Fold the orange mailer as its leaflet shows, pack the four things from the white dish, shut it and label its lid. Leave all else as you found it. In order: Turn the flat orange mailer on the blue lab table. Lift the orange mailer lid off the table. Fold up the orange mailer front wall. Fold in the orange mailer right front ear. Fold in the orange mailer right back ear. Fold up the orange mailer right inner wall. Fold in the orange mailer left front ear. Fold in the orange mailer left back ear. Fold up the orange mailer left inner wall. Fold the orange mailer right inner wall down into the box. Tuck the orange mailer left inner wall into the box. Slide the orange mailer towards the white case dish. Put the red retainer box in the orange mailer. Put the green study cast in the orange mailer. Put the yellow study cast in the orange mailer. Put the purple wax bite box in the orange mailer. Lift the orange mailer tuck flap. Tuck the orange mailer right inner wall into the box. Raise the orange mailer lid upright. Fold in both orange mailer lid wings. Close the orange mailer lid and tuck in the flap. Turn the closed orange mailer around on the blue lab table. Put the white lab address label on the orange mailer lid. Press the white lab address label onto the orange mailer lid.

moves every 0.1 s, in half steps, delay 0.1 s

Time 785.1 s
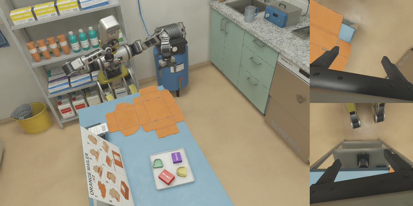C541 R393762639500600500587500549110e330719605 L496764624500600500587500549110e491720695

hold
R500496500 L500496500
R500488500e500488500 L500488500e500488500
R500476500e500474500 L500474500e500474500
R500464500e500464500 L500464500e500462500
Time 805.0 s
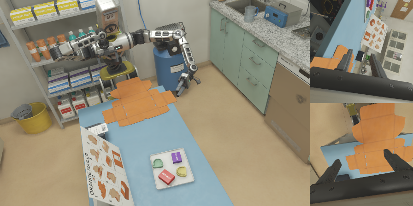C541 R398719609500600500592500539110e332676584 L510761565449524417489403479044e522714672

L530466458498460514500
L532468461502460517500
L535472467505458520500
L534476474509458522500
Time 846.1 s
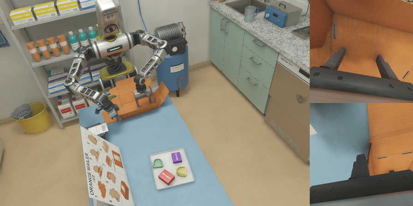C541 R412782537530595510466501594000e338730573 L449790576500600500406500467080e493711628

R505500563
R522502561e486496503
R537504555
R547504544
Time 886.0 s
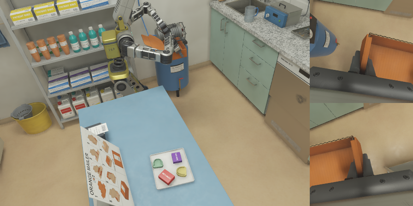C541 R532772702546588511522500402009e501724624 L520772755546588510522500402009e460705810

B553503551
R499498498 B544502543
B534501534
L499498498 B522500522
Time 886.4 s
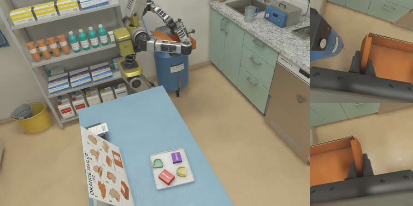C541 R553772728543588517537500407009e534724646 L533772779543589517537500407009e465705824

B510500510
R498498496 L500498496 B504500499
L498498496 B506500491
B513500483
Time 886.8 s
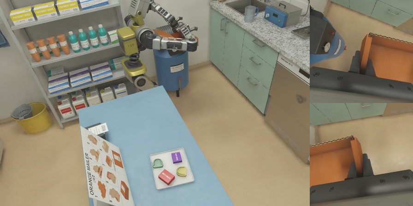C541 R558772735543588519540500409009e542724653 L535772785543588519540500408009e466705828

B520500476
L503502501 B526499469
B532499463
R501500497 B537499456
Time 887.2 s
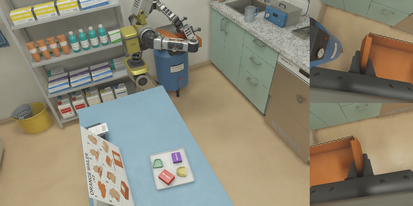C541 R566772730544588516534500406009e545724648 L547772781544588516534500406009e481705828

B542498449
L502500499500500500500 B546497443
B551497438
B555497434
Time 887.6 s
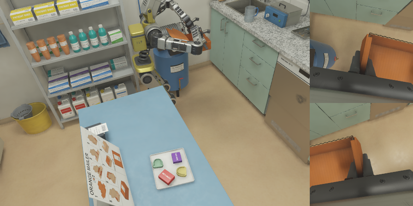C541 R584772716546588509520500402009e551724638 L573772769546588509519500402009e515705826

B558497429
B561496425
R499500498 B564495422
B566495420
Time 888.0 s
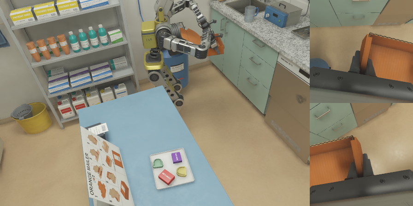C541 R608772688547588498496500400009e558724619 L610772743547588497495500400009e574705809

B567495418
L499500498 B568495416
B569494415
B569494416
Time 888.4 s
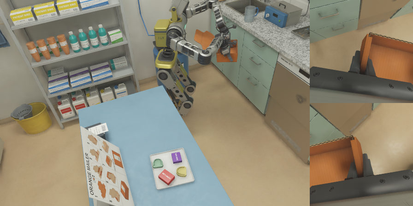C541 R623772659545588488474500403009e559724604 L637772712545588487474500404009e611705788

B568495417
B567495418
B565495420
B563495423
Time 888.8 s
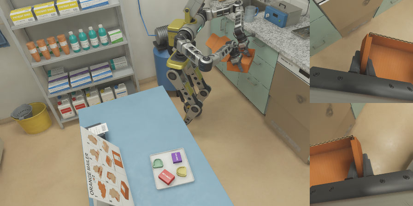C541 R633772617540588476448500415009e556724581 L662772664540588475448500415009e661705740

R498500501500500500500 B561496426
B558497430
L500500500 B554497434
B549497439
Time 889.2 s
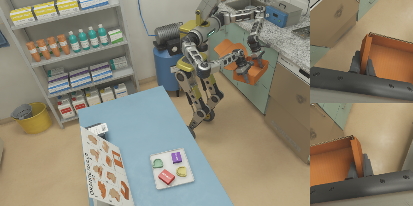C541 R633772584534588468431500428009e550724565 L671772623533588467430500428009e686705698

L500498500 B545497445
R501498502 B540498451
B535499457
L501498502500500500500 B530499463
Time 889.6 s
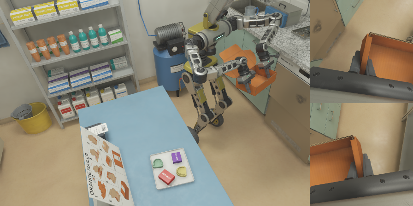C541 R628772560528588463420500440009e543724556 L671772592528588462420500441009e698705666

B524499470
B518500478
L499500503 B512500485
R502498504 B506500492
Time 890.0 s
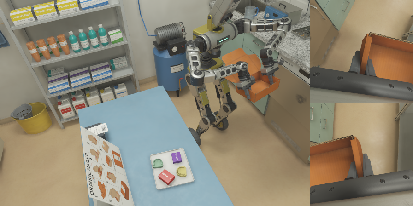C541 R624772548525588460415500447009e539724552 L670772577524588460415500447009e702705651

hold
hold
hold
L500500500
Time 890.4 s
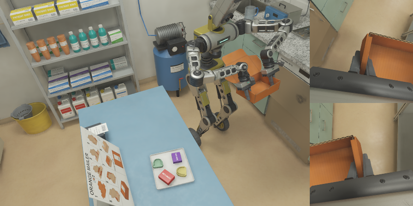C541 R623772548525588460415500448009e539724551 L669772576524588460415500448009e702705650

hold
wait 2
B504500494
B511500484
B519500473
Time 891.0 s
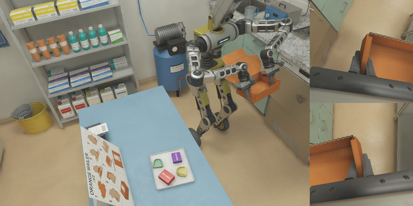C541 R623772547524588460415500448009e539724551 L669772575524588460414500449009e703705649

R499502498 B527499464
B534498455
R499500498 L498502496 B540498446
B544498438
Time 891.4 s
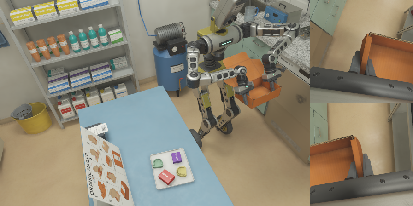C541 R615772534520588457410500457009e533724547 L665772557519588457409500458009e706705627

R499500498 B549497432
R498500501 B552496427
L499500498 B555496423
B557496421
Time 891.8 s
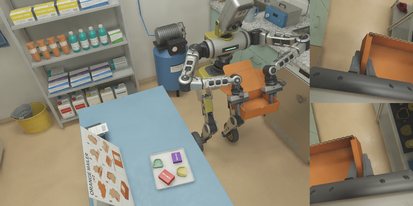C541 R597772511511588454403500476009e519724541 L650772524510588454403499477009e704705585

L500500500500500500500 B558496420
B557496421
B556496422
B554496425
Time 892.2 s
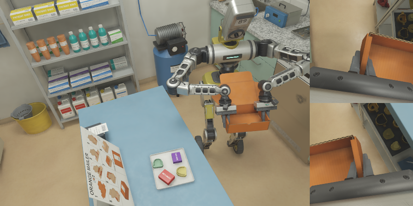C541 R571772489500588453400500500009e501724537 L625772489499588453400499501009e692705535

B550496430
B546497436
L501498502 B541498443
B535499451
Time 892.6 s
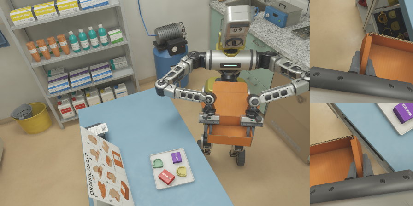C541 R543772476490588454402500522009e485724537 L596772464489588455402499522009e671705495

B529499460
R503498501 B522499470
B514500480
L503498501 B507500490
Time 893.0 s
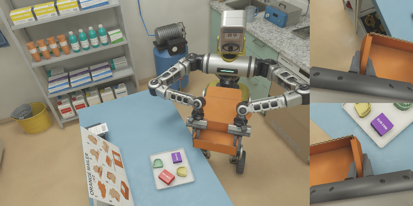C541 R524772471484588456406500534009e475724539 L575772452483588456406500535009e654705472

B502500494
L503500501 B500500490
R500500500 B501500479
L498500501 B503500467
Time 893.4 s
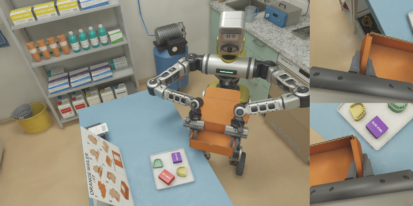C541 R522772471483588456407500536009e475724541 L573772452482588457407499537009e652705470

R497500499 B504500457
B504500449
R499498503 L498500501 B504500441
B505500434
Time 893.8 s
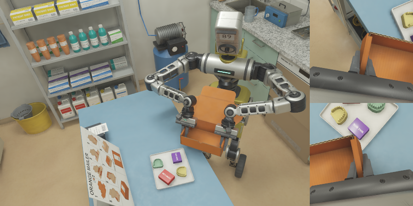C541 R509772479478588459412500547009e471724554 L557772453477588459412499548009e638705462

B505500429
R500500500 B505499425
L500500500 B506499422
B506500420
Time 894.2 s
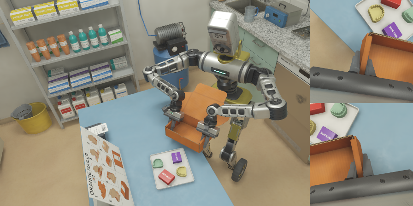C541 R488772500468588465426500567009e468724585 L528772463468588466426499568009e605705452

B506500420
B505499421
B505499424
B505500428
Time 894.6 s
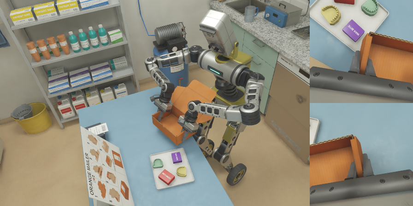C541 R472772525461588474444500583009e473724612 L502772479461588474445499583009e574705450

B505500434
B504500441
B504500449
B503500457
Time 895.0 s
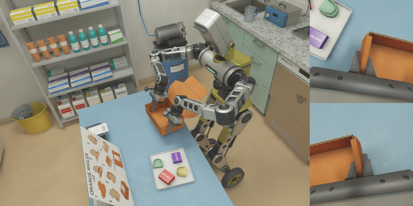C541 R464772544457588481459500591009e479724627 L486772495457588482460499592009e556705452

R501500497 L501500497 B502500466
B502500476
B501500487
R501500497 L501500497
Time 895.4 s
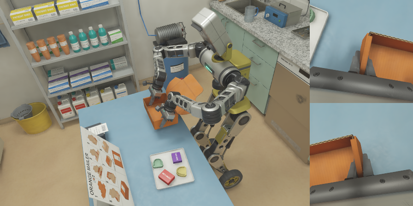C541 R461772557455588485469500595009e485724637 L478772505455588486470500595009e542705456

hold
hold
hold
hold
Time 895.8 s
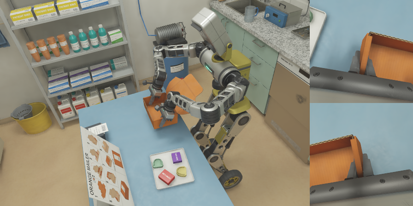C541 R461772558455588486470500595009e485724638 L477772506455588487470500596009e542705456

R478524491 L479526490500498500500
R458550483500498500500 L461552481
R466560486 L469560484
R487552496 L487552493498498501500
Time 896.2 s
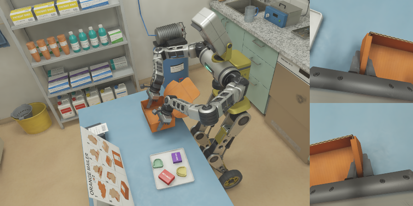C541 R456779555456588486469500595009e485726636 L472779503455588486470499595009e540708457

R498542501 L499542498
R499534503 L499534498
R498520501 L499520498
R501514502
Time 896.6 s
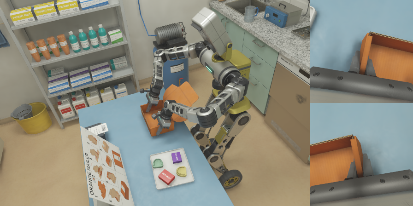C541 R455786555456589485469500595010e485731635 L471786503456589486469500595009e538713458

hold
hold
R503496505504500491526 L504498498502500490540
R503482510508500480500 L505484502505500479540
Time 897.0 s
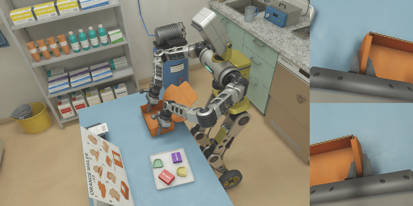C541 R455787555458590486469500595010e485731635 L472787503458590487470500595009e538714458

R499464512508502476500 L503466501508500476540e490472512
R503456510507500474500 L503456505510500475540
R504438507506500481500 L504436503507500483536
R501422506 L506422495503500492500
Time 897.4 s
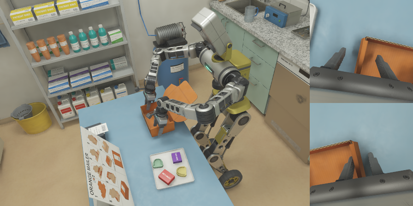C541 R456779557475597492470500595035e484726633 L472779504475596492470500595085e537709460

R497426515501500497500 L517426467498494501500
R492446524501500497500 L527446439496486506500
R488468533503500496500 L537464414496480509500
R488478538503500496500 L544476401496480509500
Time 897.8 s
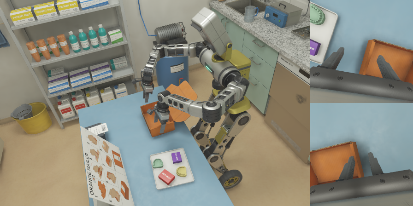C541 R455765561478597493470500595035e484720635 L477765495474596489463500593085e543703455

R487482540500500496500 L549482397494478510500e586496449
R487484540500500496500 L548482395494478510500e586498458
R488484542 L546482396494478510500e586502465
R487484540503500496500 L547482398494480510500
